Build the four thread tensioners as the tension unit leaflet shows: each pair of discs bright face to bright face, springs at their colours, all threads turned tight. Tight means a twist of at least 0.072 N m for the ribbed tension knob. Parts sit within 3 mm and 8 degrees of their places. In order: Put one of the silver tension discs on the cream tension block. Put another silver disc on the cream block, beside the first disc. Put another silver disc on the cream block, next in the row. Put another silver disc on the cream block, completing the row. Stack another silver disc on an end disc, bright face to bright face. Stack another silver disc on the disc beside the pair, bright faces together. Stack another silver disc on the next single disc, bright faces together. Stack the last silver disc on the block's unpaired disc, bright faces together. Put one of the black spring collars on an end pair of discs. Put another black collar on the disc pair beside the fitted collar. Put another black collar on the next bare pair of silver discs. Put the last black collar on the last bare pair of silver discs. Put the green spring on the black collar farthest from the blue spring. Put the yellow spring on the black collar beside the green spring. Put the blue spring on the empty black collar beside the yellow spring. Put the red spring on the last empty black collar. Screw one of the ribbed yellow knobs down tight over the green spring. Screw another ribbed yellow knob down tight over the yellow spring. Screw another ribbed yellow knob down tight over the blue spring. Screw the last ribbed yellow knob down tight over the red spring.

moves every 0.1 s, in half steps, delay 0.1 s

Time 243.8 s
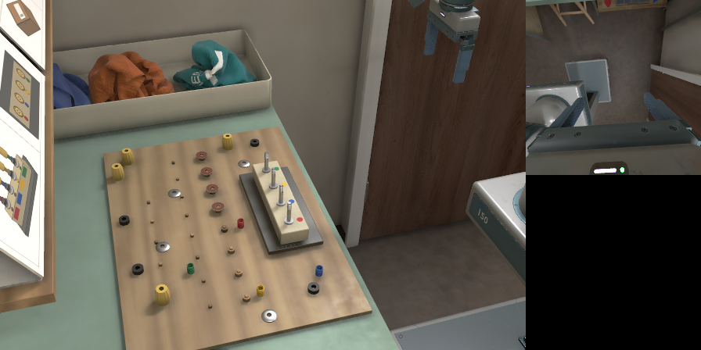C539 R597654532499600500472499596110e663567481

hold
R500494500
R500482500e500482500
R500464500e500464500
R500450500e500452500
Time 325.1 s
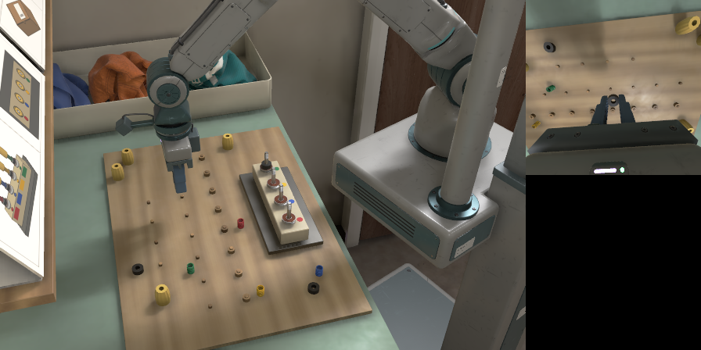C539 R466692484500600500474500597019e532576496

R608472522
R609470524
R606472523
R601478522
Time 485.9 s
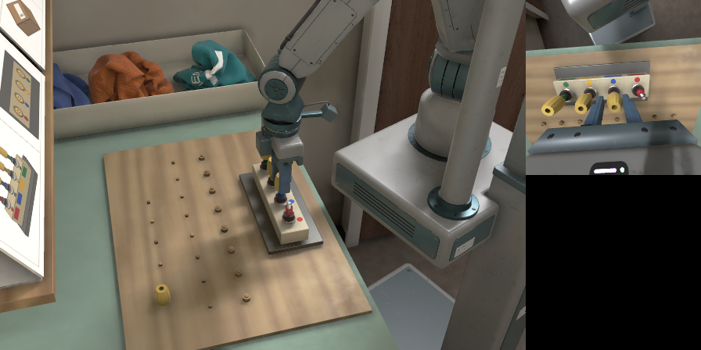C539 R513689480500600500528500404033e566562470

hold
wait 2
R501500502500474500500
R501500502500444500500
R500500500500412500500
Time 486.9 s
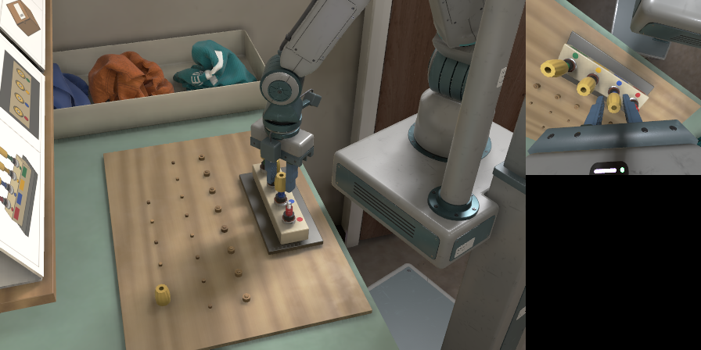C539 R513689480499600500590501457033e564559479

R500500500497384499500
R502498499497384499500
R500498500497384499500
R500500500500384500500
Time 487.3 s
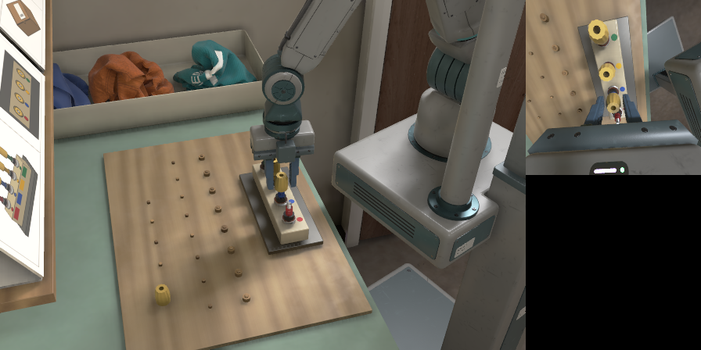C539 R513689480500600500593500537033e562558486

R500500500500384500500e493498522
R502500499500384500500
R500500500497384499500
R500500500497384499500
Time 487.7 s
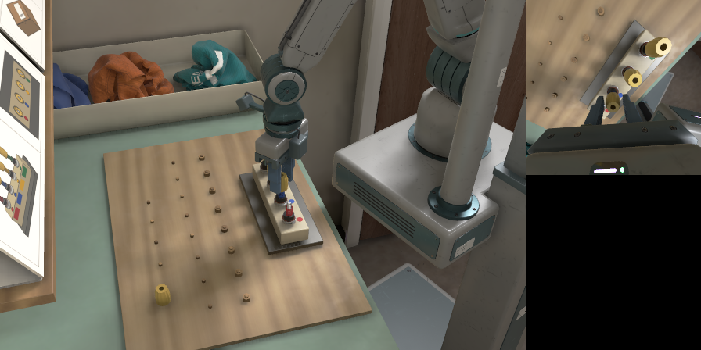C539 R513689480500600500537500593033e560557492

R500500500497384499500
R502500499500384500500
R500500500500384500500
R501500502500384500500
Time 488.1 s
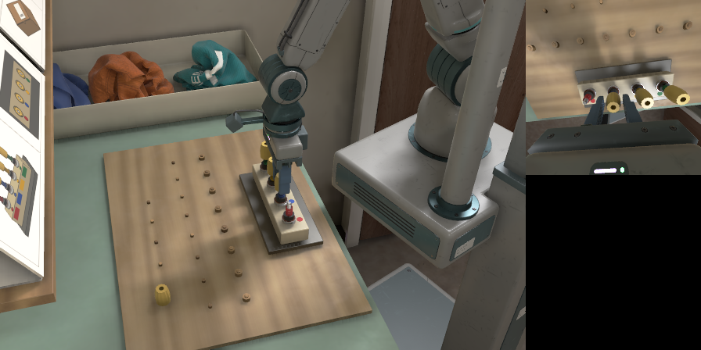C539 R513689480500600500458500591033e558557498

R500498500498384501500
R500500500497384499500e494500523
R500500500497384499500
R500500500500384500500
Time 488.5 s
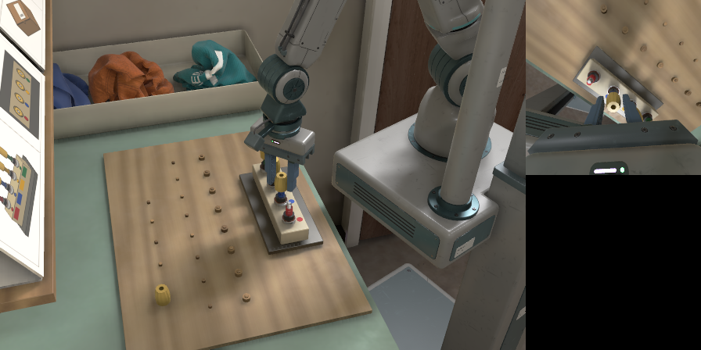C539 R513689480500600500405500532033e556557503

R500498500498384501500
R500500500498384501500
R500500500498384501500
R500500500500384500500
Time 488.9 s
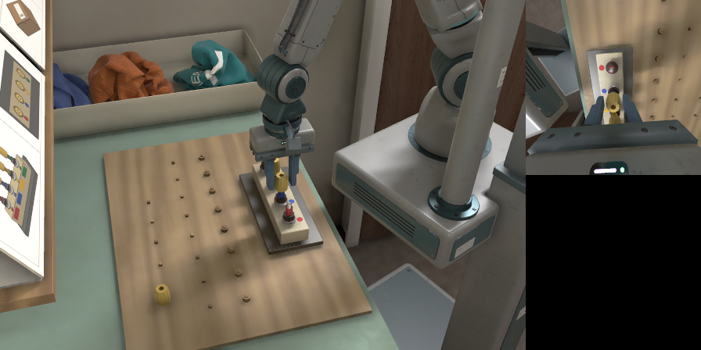C539 R513689480500600500412500453033e554558509

R500498500500386500500
R500500500498402501500
R501500502498424501500
R503500501500456500500
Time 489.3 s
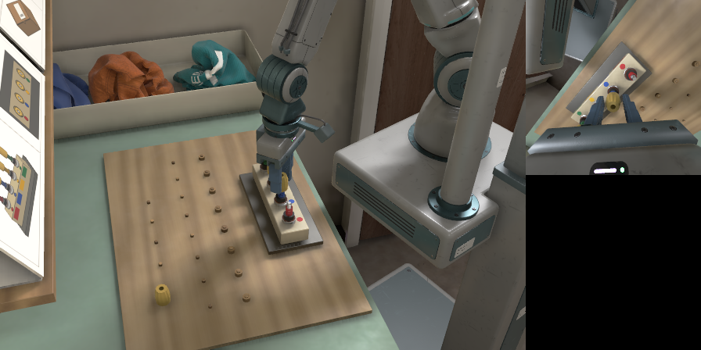C539 R513689480500600500460500408033e553560514

R500500500500482500500
hold
R500500500500502500484
R502500499500502500500
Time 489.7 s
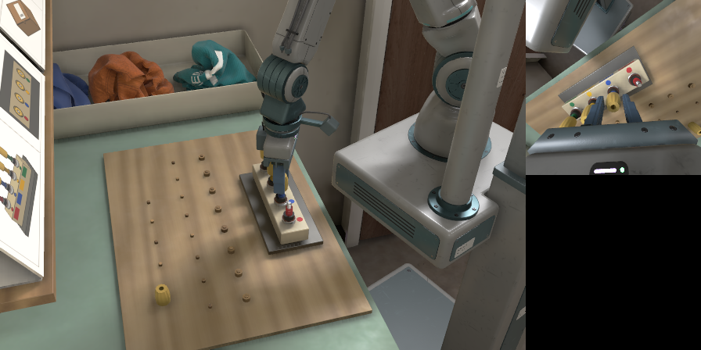C539 R513689480500600500479500402030e552560516

hold
hold
hold
R500500500500500500504
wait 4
R500500500500526500500
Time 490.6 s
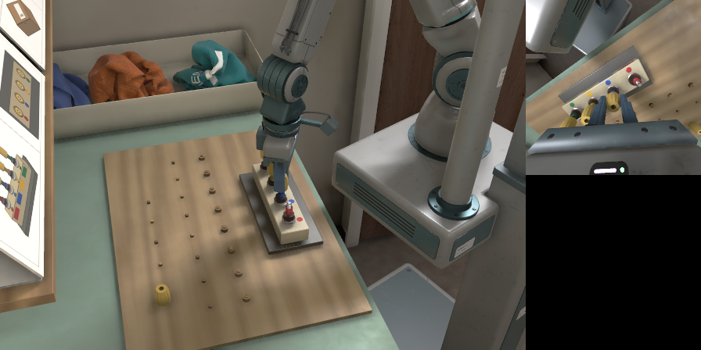C539 R513689480500600500479500402024e552560516

R500500500500556500500
R502500499500586500500
R502500499502604499500e513490462
R502500499502612499500
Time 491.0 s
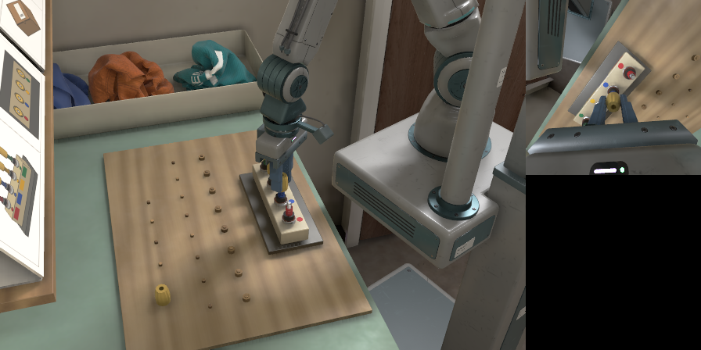C539 R513689480499600500432499426024e554559511

R500500500502614499500
R501500502502614499500
R501500502502616499500
R501502502502616499500
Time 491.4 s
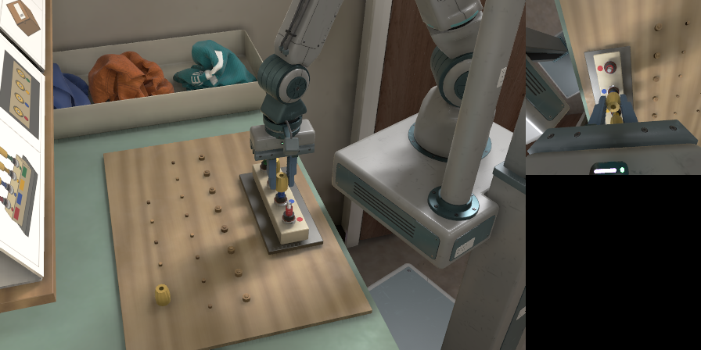C539 R513689480499600500400499498024e556558505

R500502500501614497500
R500502500501614497500
R500502500502614499500
R500502500502614499500
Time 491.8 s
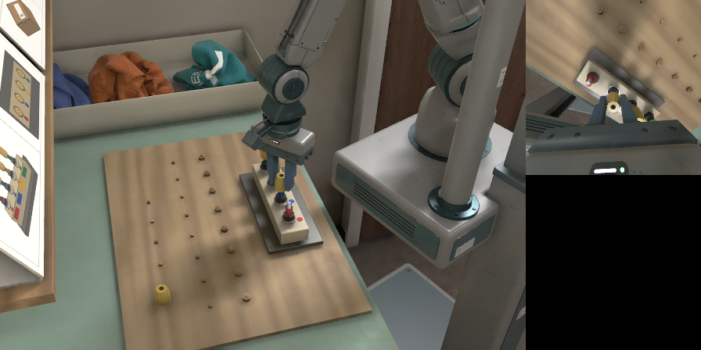C539 R513689480499600500429500570024e558557500

R501502502502614499500
R501502502502614499500e508500466
R501502502502616499500
R501502502502616499500
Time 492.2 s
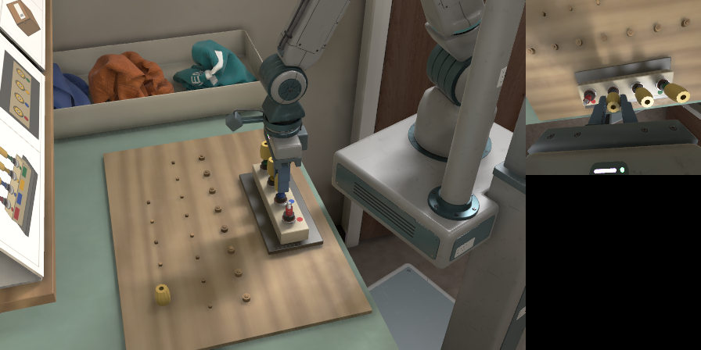C539 R513689480500600499501501600024e560557493

R501502502502614499500
R501502502503614501500
R501502502502614499500
R501502502502614499500
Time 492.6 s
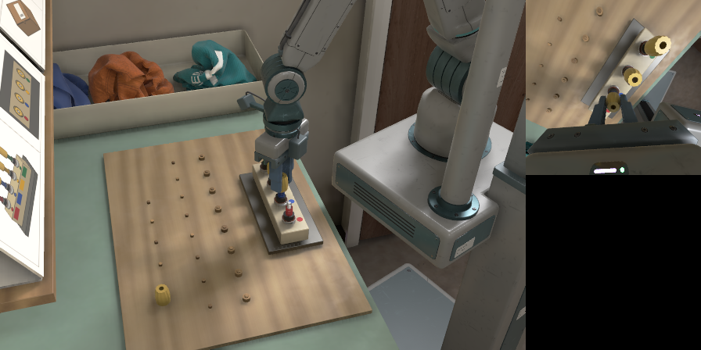C539 R513689480499600499573501569024e561557488

R499502503502614499500
R499502503503614498500
R499502503503616498500
R499502503502616499500
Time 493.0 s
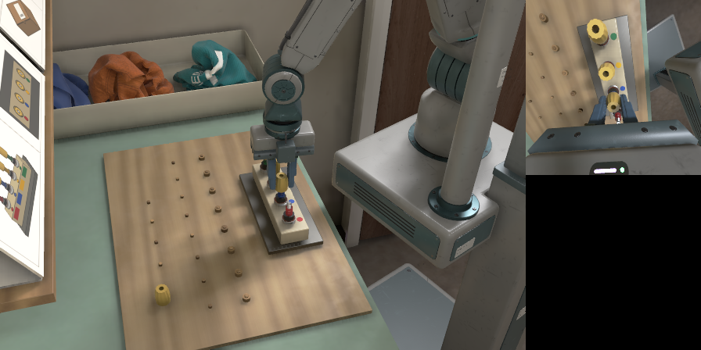C539 R513689480500600500600500496024e563558482

R499502503503614501500e510510457
R499502503503614501500
R499502503503612501500
R499502503503600501500
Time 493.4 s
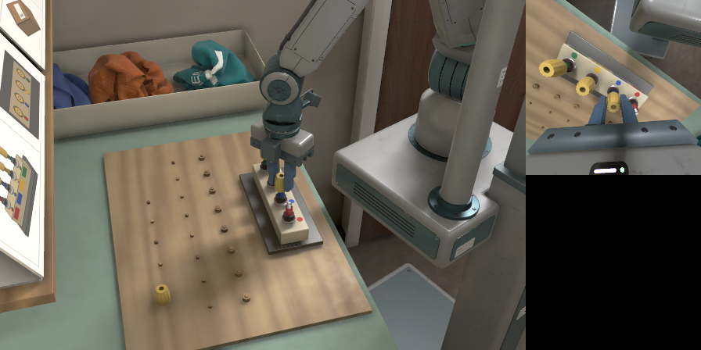C539 R513689480500600499566500425024e565560474

R499502503503582501500
R499502503500556500500
R499502503501530502510
R499502503501512502509
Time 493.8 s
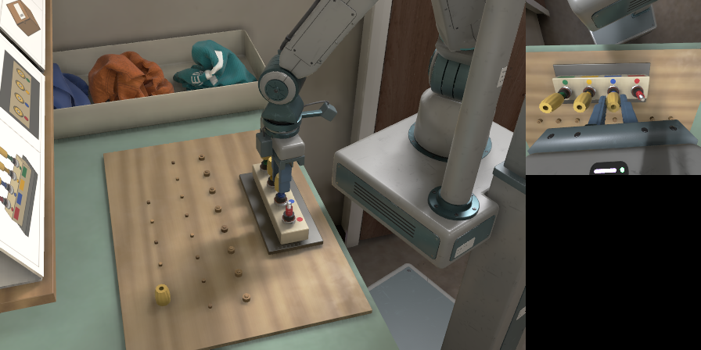C539 R513689480500600499531499405025e566561471

hold
hold
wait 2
R502500499499458498500
R502500499499416498500
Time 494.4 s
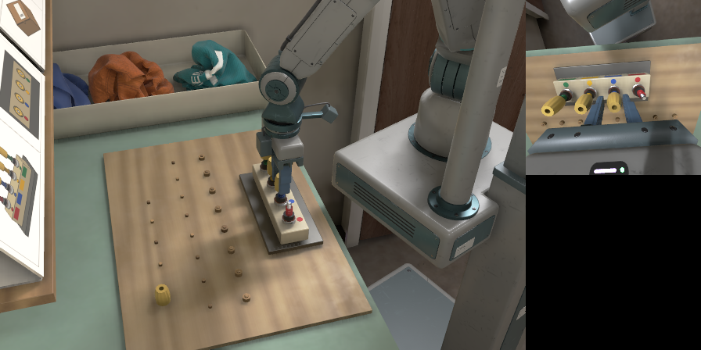C539 R513689480499600500529500404033e566561471

R499498503500390500500
R501498502500386500500
R500500500500384500500
R500500500499382498500e491494530
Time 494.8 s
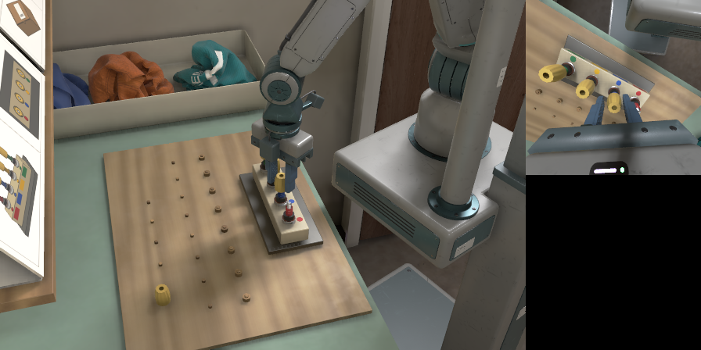C539 R513689480500600500587500450033e564559479

R500500500497382499500
R502500499497382499500
R500500500498382501500
R500498500500382500500
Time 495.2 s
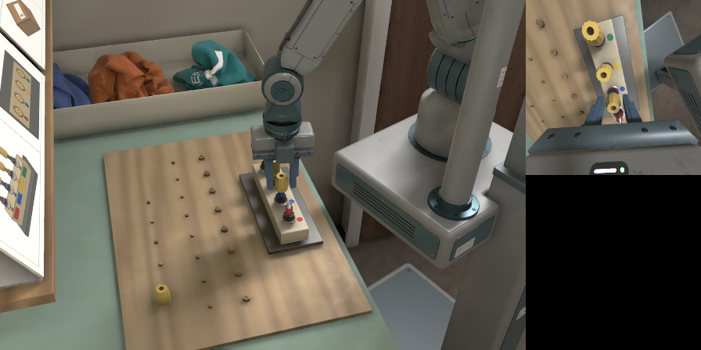C539 R513689480500600500598500520033e562558483

R500500500500384500500
R500500500499384498500
R500500500499382498500
R500498500498382501500
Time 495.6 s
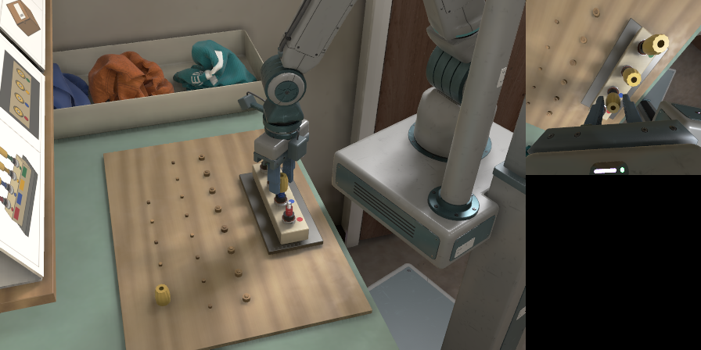C539 R513689480500600500552500586033e560558490

R502500499498384501500
R501500502499384498500e491500523
R500500500499382498500
R500500500498382501500
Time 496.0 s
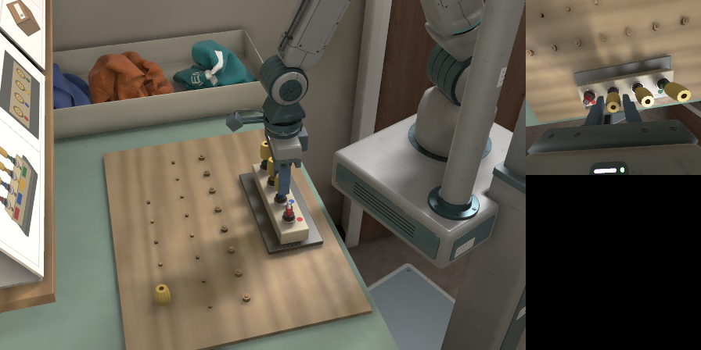C539 R513689480500600500473500596033e559557496

R501500502498382501500
R501500502500384500500
R499500498500384500500
R501500497498382501500
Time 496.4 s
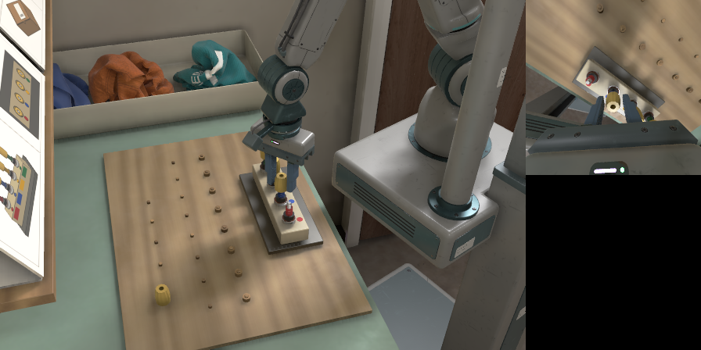C539 R513689480500600500407500536033e556558503

R502498499497382499500
R501500502499384498500
R498500501500388500500e490504525
R500500500498398501500
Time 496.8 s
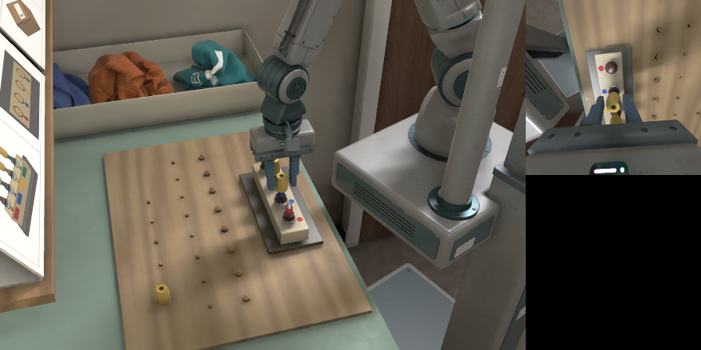C539 R513689480500600500410500456033e554559509

R502498499498434501500
hold
hold
R500500500500500500484
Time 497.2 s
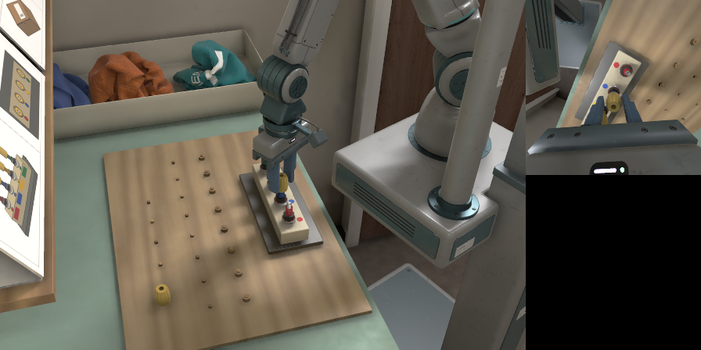C539 R513689480500600500433500425033e553559512

hold
hold
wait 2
R500500500500502500504
hold
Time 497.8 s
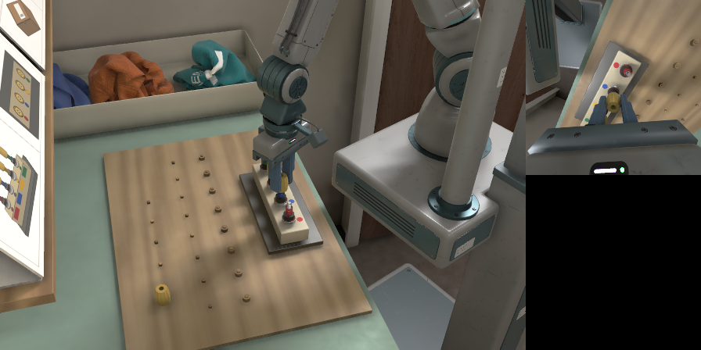C539 R513689480500600500434500425024e553559511

hold
hold
hold
R500500500500526500500
R500500500500556500500
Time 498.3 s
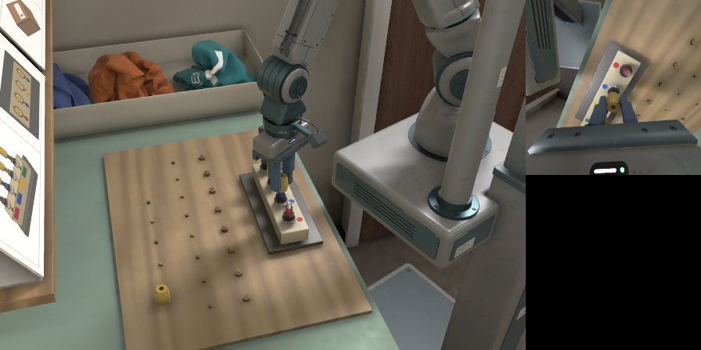C539 R513689480500600500432500426024e553559511

R500500500502584499500
R501502502502602499500
R501502502502612499500
R501502502502614499500
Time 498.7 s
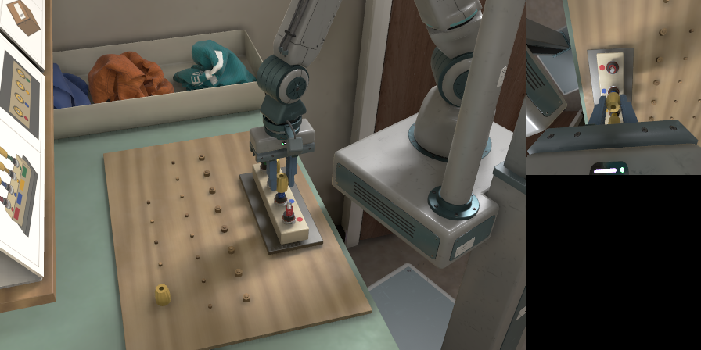C539 R513689480499600499401499489024e555558506

R501502502502612499500
R501502502502612499500
R501502502502614499500
R501502502502614499500
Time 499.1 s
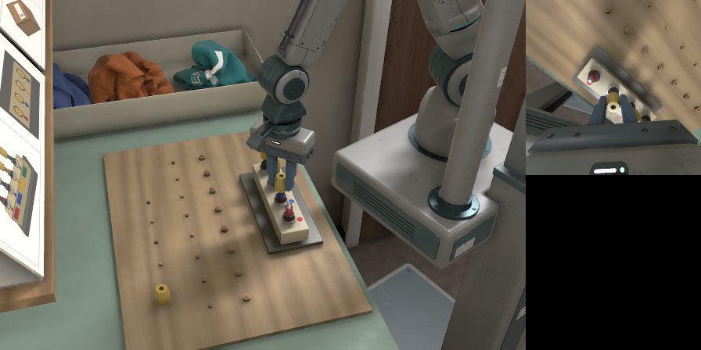C539 R513689480499600499422500563024e557557500

R501502502502614499500e509500463
R501502502502614499500
R501502502502614499500
R501502502502614499500
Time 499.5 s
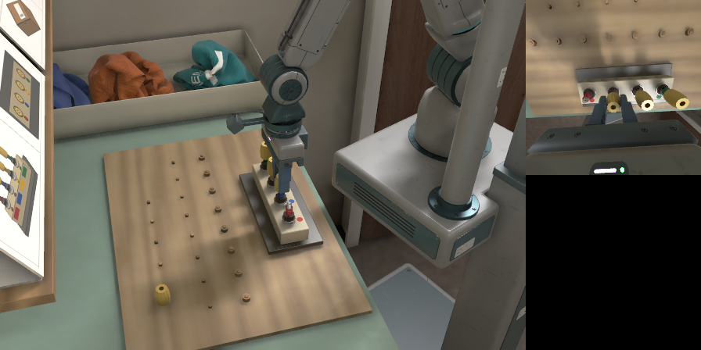C539 R513689480499600499491500600024e559557494

R501502502502612499500
R501502502502612499500
R501502502502614499500
R501502502502614499500
